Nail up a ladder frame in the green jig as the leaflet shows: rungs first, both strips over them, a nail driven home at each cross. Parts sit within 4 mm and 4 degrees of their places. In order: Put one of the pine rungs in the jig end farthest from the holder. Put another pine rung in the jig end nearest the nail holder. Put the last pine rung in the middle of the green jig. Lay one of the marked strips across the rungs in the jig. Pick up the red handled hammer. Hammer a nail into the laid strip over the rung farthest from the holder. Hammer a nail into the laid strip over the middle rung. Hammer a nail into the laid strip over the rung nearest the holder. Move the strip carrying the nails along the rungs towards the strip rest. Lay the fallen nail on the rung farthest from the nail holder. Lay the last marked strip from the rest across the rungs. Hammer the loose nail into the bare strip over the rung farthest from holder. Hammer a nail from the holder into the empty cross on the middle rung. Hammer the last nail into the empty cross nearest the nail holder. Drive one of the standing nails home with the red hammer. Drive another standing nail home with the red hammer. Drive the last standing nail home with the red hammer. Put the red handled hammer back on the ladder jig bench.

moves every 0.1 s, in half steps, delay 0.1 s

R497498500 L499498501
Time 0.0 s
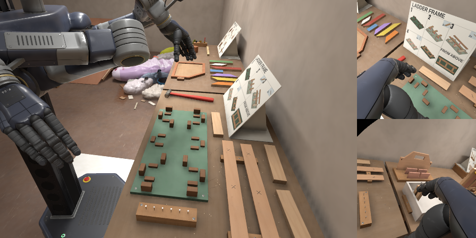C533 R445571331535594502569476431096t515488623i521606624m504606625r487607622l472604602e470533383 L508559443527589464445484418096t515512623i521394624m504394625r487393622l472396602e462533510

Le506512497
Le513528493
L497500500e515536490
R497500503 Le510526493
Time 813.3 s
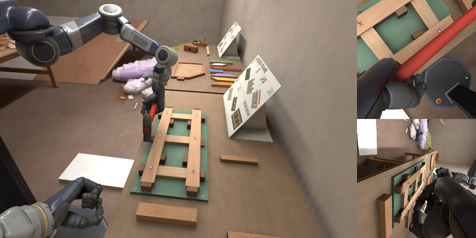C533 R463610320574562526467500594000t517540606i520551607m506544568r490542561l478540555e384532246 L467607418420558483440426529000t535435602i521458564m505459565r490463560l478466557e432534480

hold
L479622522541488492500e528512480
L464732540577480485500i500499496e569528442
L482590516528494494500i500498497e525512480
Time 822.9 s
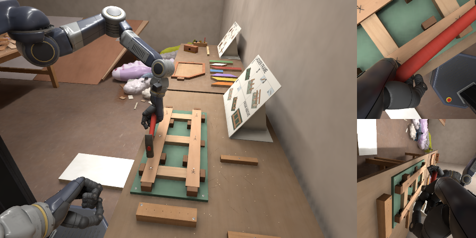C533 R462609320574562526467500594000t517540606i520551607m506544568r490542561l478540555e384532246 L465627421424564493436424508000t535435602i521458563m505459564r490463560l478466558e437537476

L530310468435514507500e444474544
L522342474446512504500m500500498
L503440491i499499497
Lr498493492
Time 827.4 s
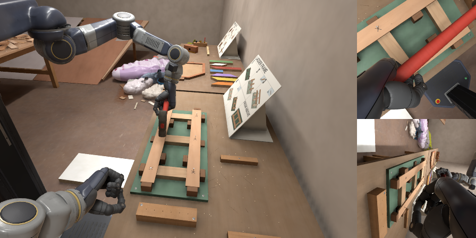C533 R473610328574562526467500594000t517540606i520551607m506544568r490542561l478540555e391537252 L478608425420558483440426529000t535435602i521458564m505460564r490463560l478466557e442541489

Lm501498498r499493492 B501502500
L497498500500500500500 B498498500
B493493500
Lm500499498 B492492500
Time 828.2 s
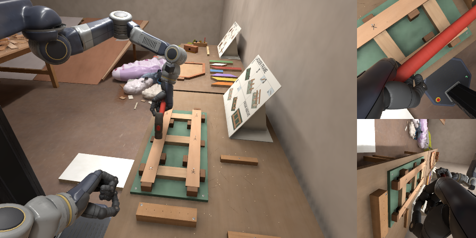C533 R470610325575561526467500594000t517540606i520551607m506544568r490542561l478540555e390537250 L475607423420558484440425528000t535435602i521458564m506460564r490463560l478466557e441540487

hold
hold
hold
Lm499499498
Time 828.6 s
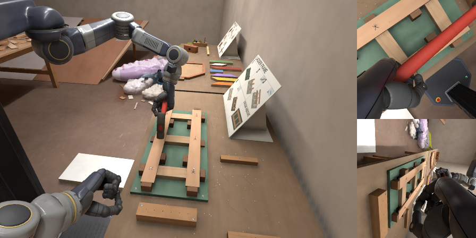C533 R471610326574562526467500594000t517539606i520551607m506544568r490542561l478540555e390537251 L476608424420557484441425528000t535435602i521458564m506460564r490463560l478466557e441540487

L500498500r498493492
L499500501500500500500
Rt501502500
Lr499493492
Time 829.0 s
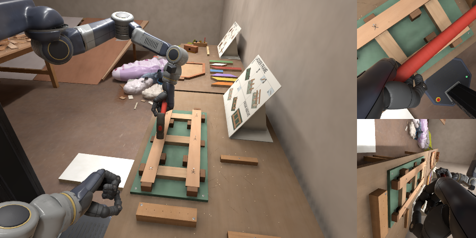C533 R471610326574562526467500594000t517539606i520551607m506544568r490542561l478540555e390537251 L476608424419557485441424527000t535435602i521458564m505460564r490463560l478466557e441540487

Lm500499498
Li501498496
Rt500502499 Lm501499498
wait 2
Li500499496
Lr500493492
Lm500499497 B502502500
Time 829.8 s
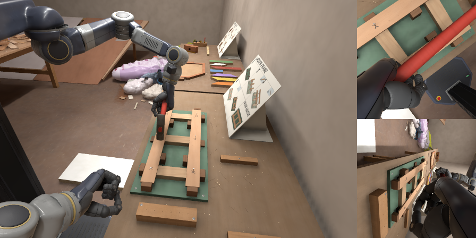C533 R471610326574562526467500594000t517540606i520551607m506544568r490542561l478540555e390537251 L476608424419557485441424526000t535435602i521458564m506460564r490463560l478466557e442540487

Li499499496 B503503500
B504504500
B504505500
Lr499493492 B505506500
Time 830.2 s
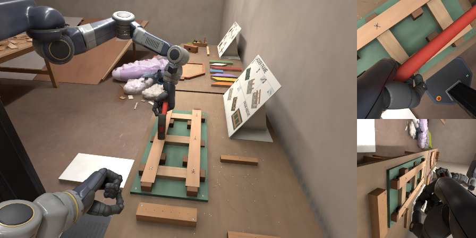C533 R472610327574562526467500594000t517540606i520551607m506544568r490542561l478540555e391537252 L477608425419557485441424526000t535435602i520458564m506460564r491463560l478466557e443540488

Lm499499498 B506506500
B507506500
B507507500
Lm500499498 B507508500
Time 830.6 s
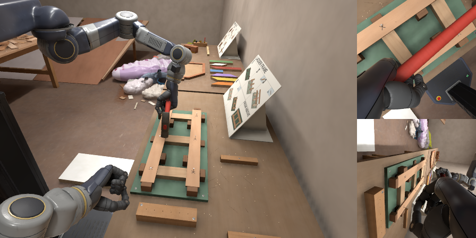C533 R475610330574562526467500594000t517540606i520551607m506544568r490542561l478540555e394537254 L480608427419557485441424526000t535435602i520458564m505460564r490463560l478466557e446540490

Li500499496 B507507500
Lr499493492 B507507500
B506507500
B505506500
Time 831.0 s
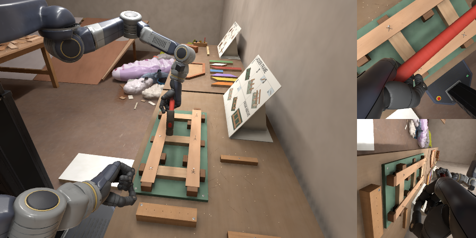C533 R479610333574562526467500594000t517540606i520551607m506544568r490542561l478540555e397537257 L483608430419557485441424526000t535435602i520458564m505460564r490463560l478466557e449540493

B505505500
B504504500
B503503500
Li501499496
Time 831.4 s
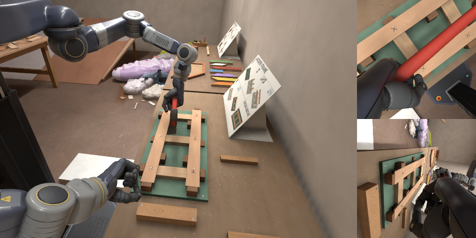C533 R481610335574562526467500594000t517540606i520551607m506544568r490542561l478540555e399537259 L485608432419557485441424527000t535435602i520458564m505460564r490463560l478466557e451540495

Lr498493492 B501501500
B501502500
Lm501498498 B503503500
Li500499496 B504504500
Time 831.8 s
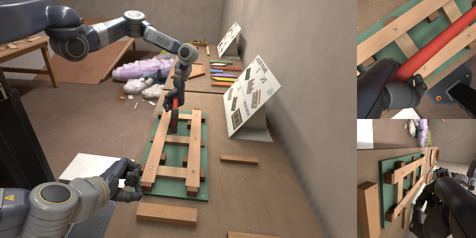C533 R481610335574562526467500594000t517540606i520551607m506544568r490542561l478540555e400537260 L486608433419557485441424526000t535435602i521458564m505460564r490463560l478466557e452540496

Lr499493492 B504504500
Lm500499498 B503503500
L497498500500500500500i499499496 B495495500
B490489500
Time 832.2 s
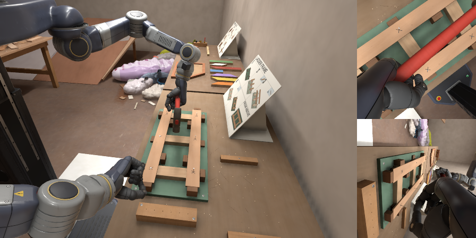C533 R484610337574562526467500594000t517540606i520551607m506544568r490542561l478540555e402537261 L488608435419557485441424527000t535435602i521458564m506460564r490463560l478466557e454540497

B492492500
Lr500493492
hold
Rt501501499 L507504510i500499496m499499498
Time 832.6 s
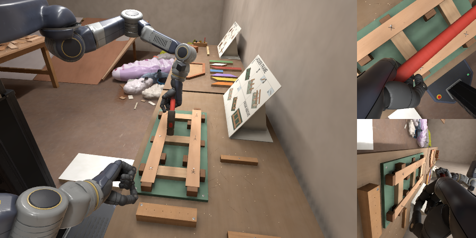C533 R479609333575561526467500594000t517540606i520551607m506544568r490542561l478540555e398537258 L483607431419557486441423525000t535435602i520458564m506460564r490463560l478466557e451540494

hold
hold
hold
Lm500499498
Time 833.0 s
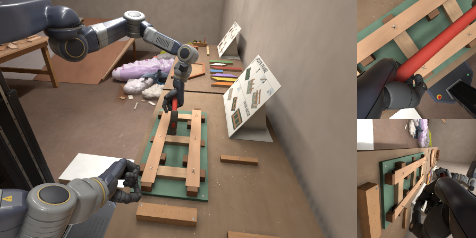C533 R481610335574562526467500594000t517539606i520551607m506544568r490542561l478540555e399537259 L485608432419557486442423525000t535435602i520458564m505460564r491463560l478466557e451540494

hold
Lr499493492
Rt500502499 L499500501500500500500
hold
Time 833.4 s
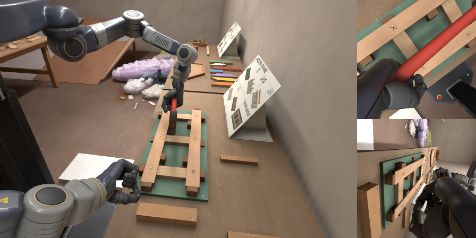C533 R480610334574562526467500594000t517539606i520551607m506544568r490542561l478540555e399537259 L485608432419557486442423525000t535435602i520458564m505460564r490463560l478466557e451540494

Li501499496
Lm501499498
hold
Li500499496r498494492
Lm500499498
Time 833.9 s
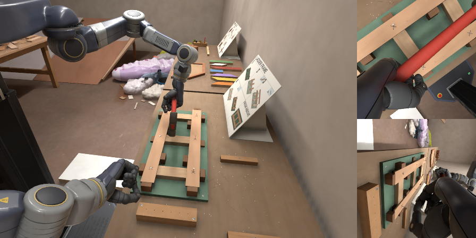C533 R480610334574562526467500594000t517540606i520551607m506544568r490542561l478540555e399537259 L485608432419556487442422524000t535435602i521458564m506460564r490463560l478466557e452539494

hold
L503494508496498499500
L516486527496494499500
R503500511500502500500 L531480546493490499500r499493492
R518504534500504500500i500498499 L543474566492486500500i499499496
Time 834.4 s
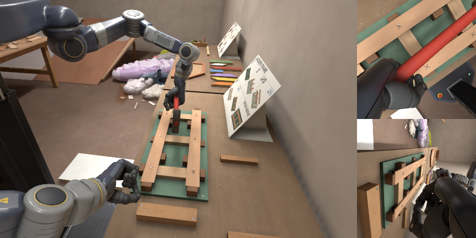C533 R480610334574562526467500594000t517540606i520551607m506544568r490542561l478540555e399537259 L487607436419556485442422522000t535435602i521458564m506460564r490463560l478466557e451539494

R534510557500506500500 L547472572493484502500m499499498e493498504
R547514575499508501500 L545474571493484502500r500493491
R551514585499510501500 L540476560494486500500
R553514589500512500500 L528482543496490499500m500499498
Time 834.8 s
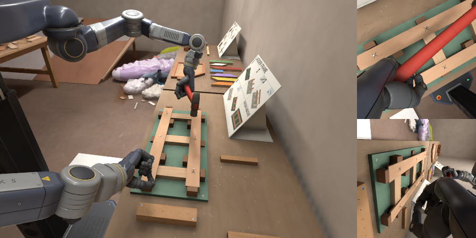C533 R489612348575563522472501596000t517540606i520551607m506544568r490542561l478540555e413539261 L498601451420554473441421517000t535435602i520458564m505460564r490463560l478466557e450539495

R552516591500512500500 L515488525496496499500
R553516589500512500500 L504492510
R553514589501510501500 Li500499496r499493492
R553514589501510501500 L497496497497500497500
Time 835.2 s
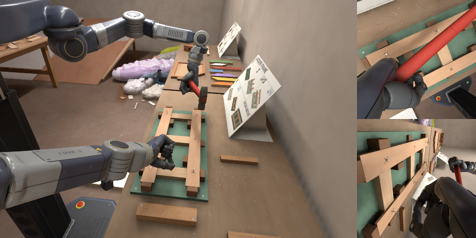C533 R502616368576563515480501598000t517540606i520551607m506544568r490542561l478540555e438542272 L501599455421553470441421516000t535435602i520458564m505460564r490463560l478466557e451540494

R554514588500512500500
R554514588500512500500
R550520584500510500500
R541530570501508499500 Li501500496
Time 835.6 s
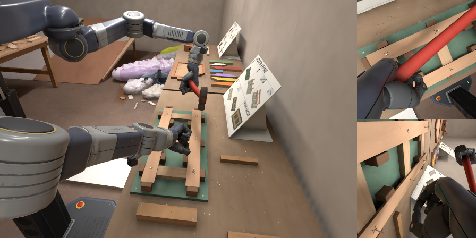C533 R515620387576564509489500599000t517540606i520551607m506544568r490542561l478540555e456544291 L501599455421553470441421515000t535435602i520458564m505460564r490463560l478466557e451540494

R529538547501506499500 Lm501499498
R515542522 L497496497
R503542506 Li500499496
R499538499 Lm500499498
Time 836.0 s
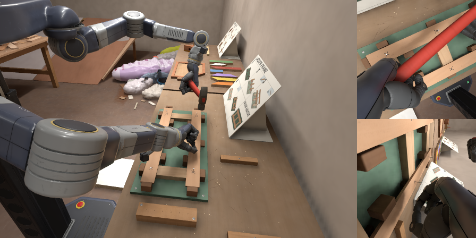C533 R521629396576564506492500600000t517540606i520551607m506544568r490542561l478540555e463553304 L501599455421553470441421515000t535435602i521458564m506460564r490463560l478466557e451540494

R500528497
R499518499
R497510497
R497504497i500499500
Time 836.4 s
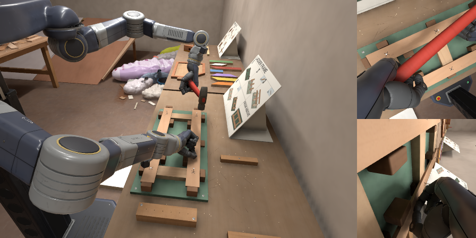C533 R521635396577564506492500600000t517540606i520551607m506544568r490542561l478540555e462561304 L501599455421553470441421515000t535435602i521458564m506460564r490463560l478466557e451540494

Li499499496
Lm499499498
hold
R496504499 L490550504515496495500r498493492e493502504
L468658516556488487500e494510506
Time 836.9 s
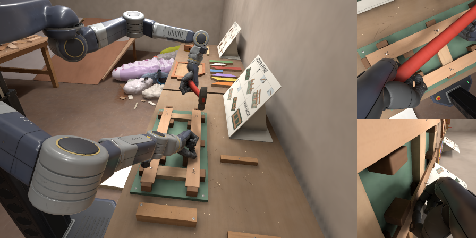C533 R521635396577564506492500600000t517540606i520551607m506544568r490542561l478540555e462561304 L501599455421553470441421515000t535435602i520458564m505460564r490463560l478466557e451540494

L459684519566488486500e506514497
L496506496501500496500m500499498r499493492e499500501
L533334479442510506500e494484503
Rt500501499 L513438493479504499500i501499496e494494503
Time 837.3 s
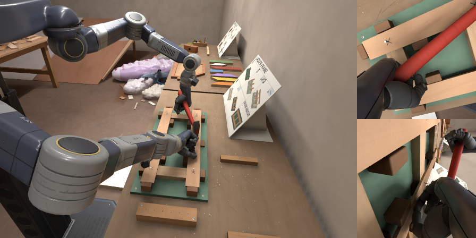C533 R521635396577564506492500600000t517540606i520551607m506544568r490542561l478540555e462561304 L497621458424563482438422492000t535435602i520458564m505460564r490463560l478466557e451541495

L466646515549492489500m501499498e511520494
L472610512537494493500e504516498
L521394484462506502500i500498497r500493492e493488504
L528360485453508505500i500498498
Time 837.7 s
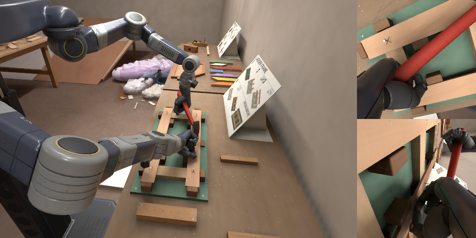C533 R521635396577564506492500600000t517539605i520551606m506544568r490542561l478540555e462561304 L496626458426565485436424487000t535435602i521459563m506460564r490463560l478466558e452541494

L490542502514498494500l499494490e500506500
R497504497 L462662516554490490500i500498498e513522493
Rt501502500 L493510499501500499500l500493490e499504501
L532336481444510507500m499499498e492486506
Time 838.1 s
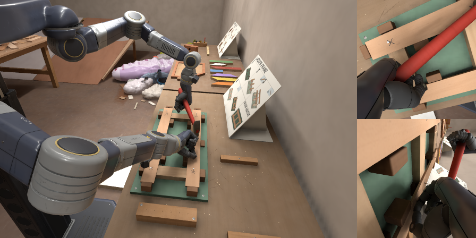C533 R521635396577564506492500600000t517539605i520551607m506544568r490542561l478540555e462561304 L496628459426566486436425485000t535435602i521458563m506460564r490463560l477466557e452541494

L511442494482504502500r499493492e497490500
L466650515551492490500e515520490
L475596509530494495500e506514497
L526372481453508505500e489486506
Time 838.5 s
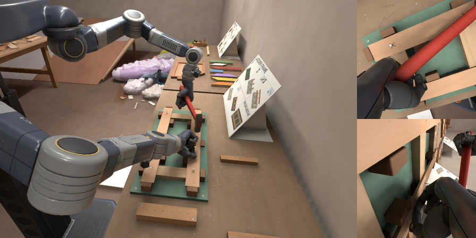C533 R521635396577564506492500600000t517539606i520551607m506544568r490542561l478540555e462562304 L496626459426565485436424485000t535435602i520458564m505460564r490463560l478466557e452541494

L527372487459508505500
Rt501504498i501498499 L483572503525498491500e506510497
Rt501506497i501495498m500500498r500500498l501501499 L464648515548492490500e511522494
Rm500500497r500501497l501501498 L504464493484504502500e499500501
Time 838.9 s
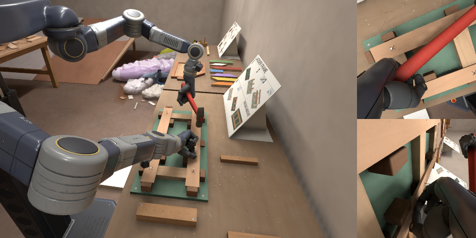C533 R521635396577564506492500600000t517540606i520551607m506544568r490542561l478540555e462561304 L498621458425564482436423491000t535435602i521458564m505460564r490463560l478466557e451540494

Rm500500497 L532338484445510508500m501498499r499493493e489482506
Rt501506497m500501498r500501497l500501498 L504480496494500497500e500496500
Ri500495498m500501498 L464660515555490489500i500500496e515520490
Rl500501499 L483556503517498497500e506510497
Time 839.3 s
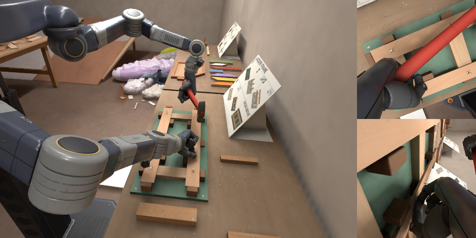C533 R521634396577564506492500600000t517540606i521550607m506544564r490543557l479541552e462561304 L499615457425562478437423497000t535435602i521458564m506460564r490463560l478466557e451539495

Rt501504498i500497498m500501498r500501498l500501499 L531344479445510508500e489484506
Rt501501500i500499500m500499500r499500500l500499500 L518402490469506504500e493490504
Ri499500500m500499502r500499502l501499502 L473618511541494489500e514514491
Ri500499500m500499504r500499503 L469626512541494495500m499499498
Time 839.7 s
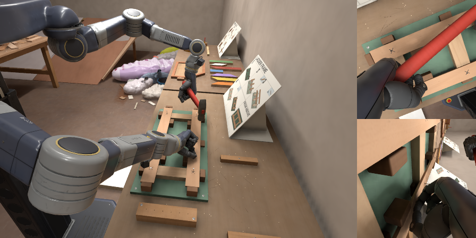C533 R521635396577564506492500600000t517540606i520550607m506545563r490543556l478542551e462561304 L500612457424561476437422501000t535435602i521459563m506459564r490463560l478466557e451539495

Rt500501499r500499503l501499502 L515416487469506504500i501498497
Rt501504498i501497499m500500503l500499502 L529350484449510507500e489482506
Rt501506497i501496498m500501500r500500499l501500500 L494524500508500494500m500500498e503498497
Rm500501498r500501498l500501498 L464658515554490490500m500500498e521522487
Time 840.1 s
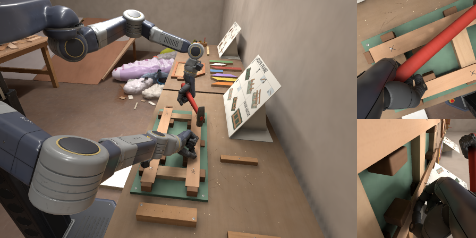C533 R521635396577564506492500600000t517539606i520550606m507544567r490542559l479540554e462561304 L500611457424560476438422502000t535435602i521458563m505459564r490463560l478466557e451539495

Rt501506497i500495497m500500497r500501498 L491512497503500500500i500498498e500502500
Ri500495498m500500497r500501498l500501498 L536320477439512508500e489482506
L533326479441512507500i499499497e499486499
L511424488470506502500
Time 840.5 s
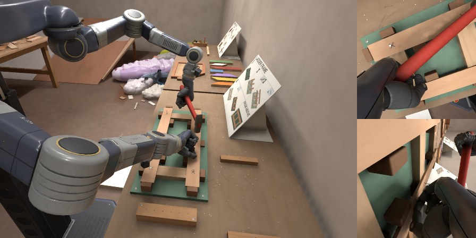C533 R521635396577564506492500600000t517540605i520550606m507545564r490543557l478541552e462561304 L500611457423559476439421502000t535435602i521457564m505460564r490463560l478466557e451539494

Rr500500499
Rt501501500i499499500m500500499r500501499l500500499
Ri499500500m500500501r500500501l500499501
Rm500499503r500499503l501499502
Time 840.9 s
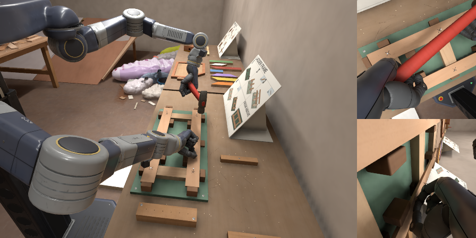C533 R521635396577564506492500600000t517540606i520550607m507545563r490543556l478542551e462561304 L501602455421555471440421512000t535435602i521458564m505460564r490463560l478466557e452538494

Rm500499504l501499503
Rt500503499i500498500m500499503r500499503 L494518500504498496500
Rt501505497i501496498m500500501r500500501 L475630515545492490500e501512501
Rt501506497i501495498m500501499r500500499l500501499 L457718525573486487500m501499498e520528488
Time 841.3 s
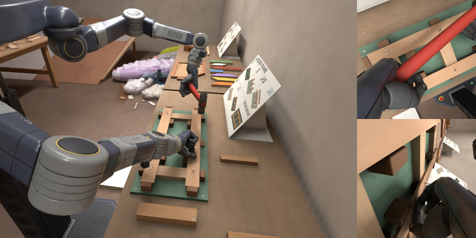C533 R521635396577564506492500600000t517539606i520551606m507544566r490542559l479541554e462561304 L501604455422556472440421510000t535435602i521458564m505460564r490463560l478466557e451538494

Rm500501498r500501497l500501498 L483554506515498493500i500499496e496506504
Rm500500497 L522344483445512500500e474478519
Rt501506498i500495498m500500498r499501498l500500499 L508444497483504498500m500499498e487488507
Rl500500499 L473644513549490492500e525524482
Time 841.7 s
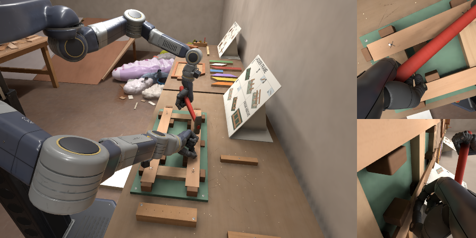C533 R521635396577564506492500600000t517540605i521550606m507544565r490543557l478541552e462561304 L499613457424560477438422501000t535435602i520458564m506460564r490463560l478466557e450538495

Rm500501499 L486554503517496500500e507510496
Rt501504498i500497498m500501498r500501498l500501499 L526346481445512503500e478480515
Rt501501499i500499500m500501500r501500500l501500500 L510442498483504498500i500499497m499499498e492490506
Rm500499503r500499502l501499502 L472642515549490492500e524524484
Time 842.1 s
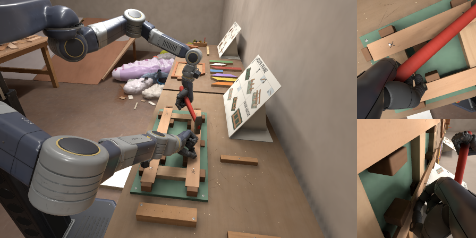C533 R521635396576564506492500600000t517540606i520550607m507545563r490543556l478542551e462561304 L499613457424561477438422500000t535435602i520458563m506460564r490463560l478466557e450538495

Ri500499500m500499504r500498503l501499503 L486554503516498501500e511516494
Rm500499503r500499503 L526348481446512504500i501498498e478484515
Rm500499502l500499502 L508444497483504498500e492488506
L471642513548490490500e525518482
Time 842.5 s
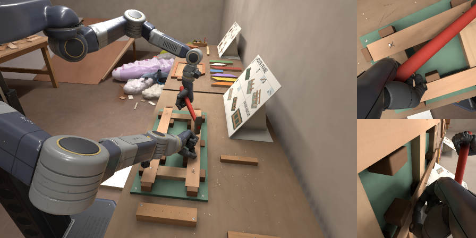C533 R521635396576564506492500600000t517539606i520550606m507544566r490542559l479541553e462561304 L499613457424560477438422500000t535435602i521458564m505459564r490463560l478466557e451538495

Rt501502499m500500501r500500501 L484554502514496500500e507510496
L526348481446512504500e478484515
Ri501500500 L510444498484504499500m501499498e492492506
Rt501504498i501498499m500500501 L472642515549490492500e525522482
